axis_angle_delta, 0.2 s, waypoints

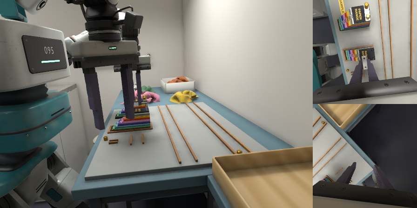R 370 -180 159, 0 0 -100, -71 -71 0, 68. L 379 108 124, 0 0 -100, 99 11 0, 17. Base. Camera 479 -587 294, -3 97 -26, 100 2 -7

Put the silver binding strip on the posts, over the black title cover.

right position: 0.0 0.0 0.0
left position: 0.4 0.3 0.0; rotation: 0.04 -0.13 -0.99 0.5; gripper: 0.9
base: 0.0 0.0 0.0
